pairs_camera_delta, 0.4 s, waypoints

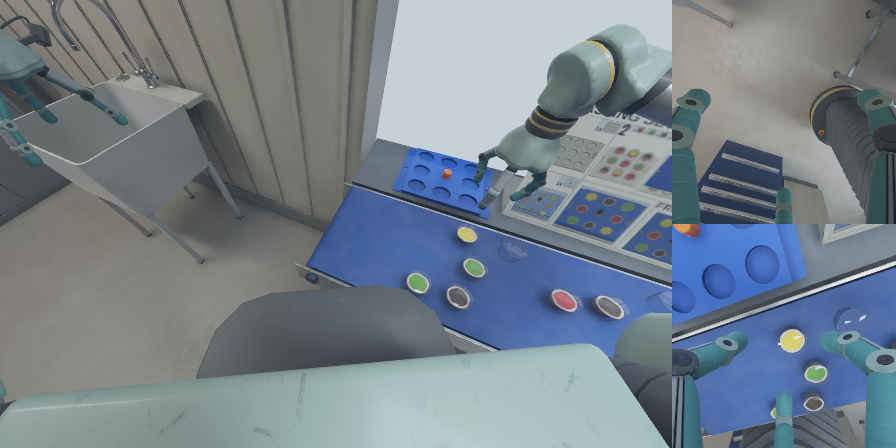R 349 -72 498, 0 58 81, 29 78 -56, 78, tips 0 -47 147, 41 23 147, -41 24 147. L -494 -174 413, 0 58 82, 89 -38 27, 142, tips 0 82 147, 71 -41 147, -71 -41 147. Base. Camera 507, 1 -58 -81

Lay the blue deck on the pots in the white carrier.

R: position x=+5 y=+1 z=+1 rotation rx=+0.1 ry=-0.2 rz=+0.2 grip=-1 index index_x=-1 index_y=+0 index_z=+0 middle middle_x=+0 middle_y=+0 middle_z=+0 | L: position x=+5 y=-1 z=-2 rotation rx=+0.0 ry=-0.3 rz=+0.2 | base forward=+3 left=+7 turn_left=+0.7
